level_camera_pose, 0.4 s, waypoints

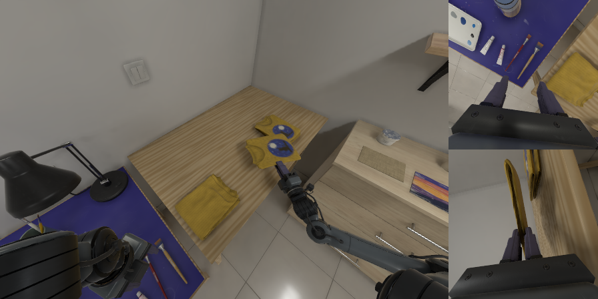R 258 586 397, -25 0 97, -1 100 0, 13. L -207 483 19, 0 100 0, 36 0 93, 60. Base. Head -30 50. Camera 671, 0 77 64, 100 0 0
R564646349475500597499600500013 L448621255500600500536500593060 B500500500 E500500

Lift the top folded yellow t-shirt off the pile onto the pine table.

R565654332442499581499600501000
